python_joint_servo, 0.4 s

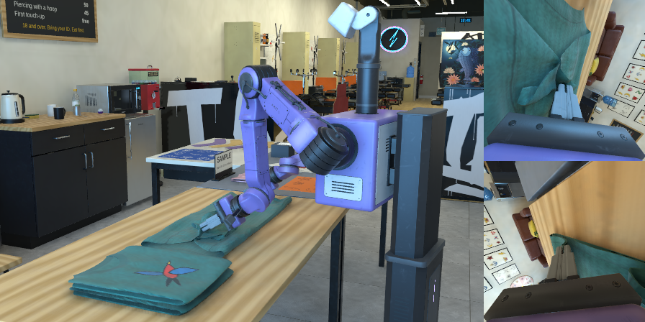R joints 77 65 77 101 10 32 157, 640 -293 834, 82 15 -56, -55 -10 -83, 2. L joints 132 -10 12 135 6 73 -111, 477 204 848, 83 15 -54, 53 10 84, 3. Torso joints 712. Base. Camera -487 1474 1346, 54 -82 -18, -84 -55 0
right.servo_j([1.349, 1.127, 1.336, 1.764, 0.176, 0.556, 2.741])
right.gripper.move(0.002)
left.servo_j([2.303, -0.181, 0.216, 2.354, 0.113, 1.274, -1.935])
left.gripper.move(0.003)
torso.move(0.712)
base.move(0.000, 0.000, 0.000)

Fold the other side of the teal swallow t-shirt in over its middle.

right.servo_j([1.354, 1.133, 1.332, 1.774, 0.182, 0.561, 2.732])
right.gripper.move(0.003)
left.servo_j([2.299, -0.188, 0.217, 2.357, 0.111, 1.287, -1.934])
